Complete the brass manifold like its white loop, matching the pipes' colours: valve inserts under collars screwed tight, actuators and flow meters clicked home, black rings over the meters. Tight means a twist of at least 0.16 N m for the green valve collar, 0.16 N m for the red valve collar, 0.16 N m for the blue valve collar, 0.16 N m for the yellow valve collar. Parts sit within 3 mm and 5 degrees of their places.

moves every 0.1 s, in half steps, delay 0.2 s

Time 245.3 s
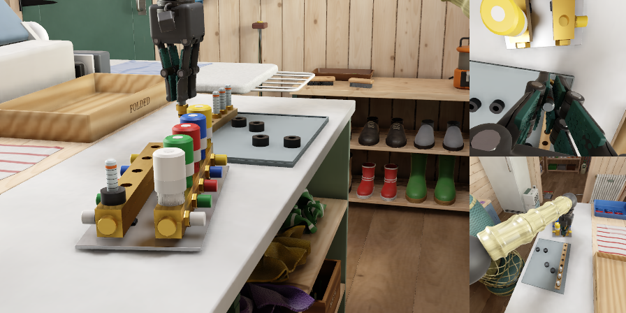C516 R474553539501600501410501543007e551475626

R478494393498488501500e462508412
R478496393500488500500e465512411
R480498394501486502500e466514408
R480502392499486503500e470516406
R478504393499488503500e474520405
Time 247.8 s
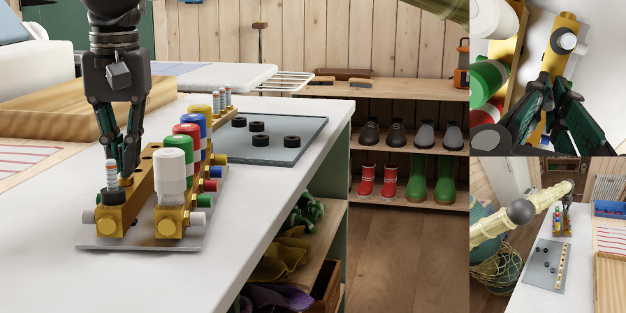C516 R459564471500600500400500510007e530491566

R500532500
R498532501
R498530501
R498518501
R498506501
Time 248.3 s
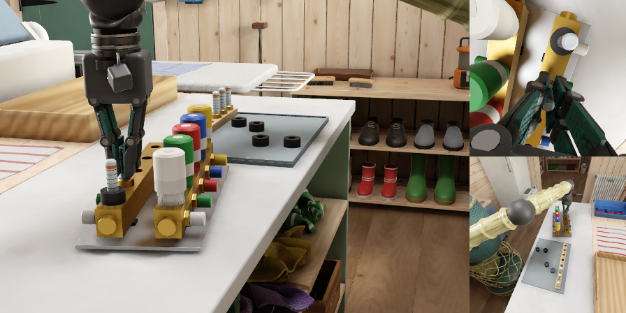C516 R459564471499600500400499510007e530491566

R498504501
R498502501
hold
hold
R498498501
R498494501
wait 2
R498494501499500498514
hold
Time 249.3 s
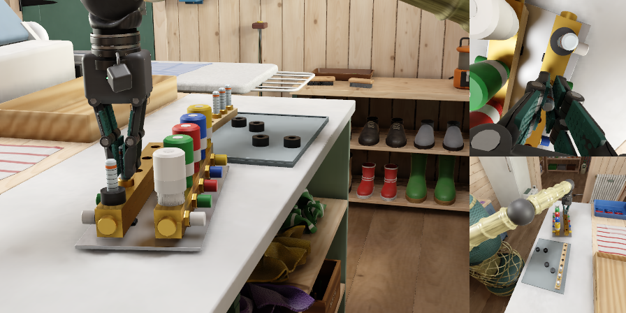C516 R459564471500600500400499510007e530490566

hold
hold
R502492499
R500476500
R500460500e506488500
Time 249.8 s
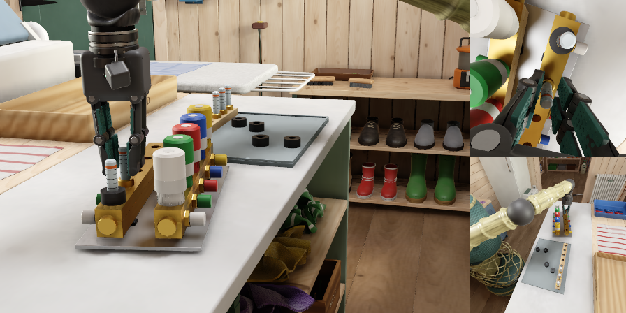C516 R459563471500600500400500510021e530490566

R501450502e507484502
R503452514500502500514e509478512
R508460531e512474532
R514472557500502500500e512474558
R517476582500504500500e515472582
